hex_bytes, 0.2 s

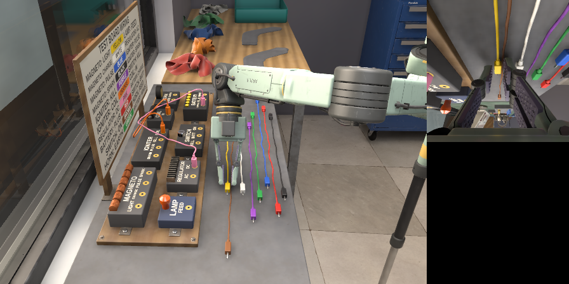R 26 566 755, -3 84 -54, 100 0 -6, 17. Base. Camera 594, -1 52 85, 100 2 0

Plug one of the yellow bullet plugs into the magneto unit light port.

800800800800800800DB9800800800
